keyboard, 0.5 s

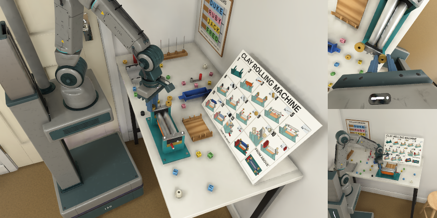R -45 680 678, 0 100 0, -59 -1 -81, 24. Camera 796, 0 72 70, 100 0 0

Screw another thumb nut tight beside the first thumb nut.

> e59 x24
